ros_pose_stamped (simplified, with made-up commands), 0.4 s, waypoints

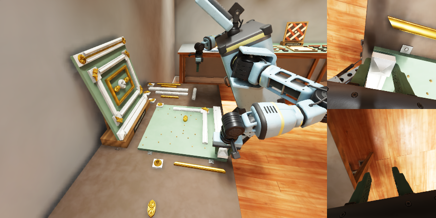R 299 -452 98, 0 0 -100, 3 -100 0, 44. L 149 520 44, 0 -24 -97, 100 0 0, 44. Base. Camera 285 1068 623, 20 -82 -54, -98 -21 -5
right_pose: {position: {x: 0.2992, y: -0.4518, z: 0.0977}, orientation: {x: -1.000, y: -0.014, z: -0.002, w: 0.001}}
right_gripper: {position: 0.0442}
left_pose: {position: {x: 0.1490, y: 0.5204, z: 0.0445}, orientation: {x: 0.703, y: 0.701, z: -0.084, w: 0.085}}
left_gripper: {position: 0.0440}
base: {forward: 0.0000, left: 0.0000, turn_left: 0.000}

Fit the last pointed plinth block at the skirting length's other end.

left_pose: {position: {x: 0.1493, y: 0.5195, z: 0.0366}, orientation: {x: 0.703, y: 0.702, z: -0.084, w: 0.085}}
left_gripper: {position: 0.0343}
base: {forward: -0.0002, left: 0.0001, turn_left: 0.000}
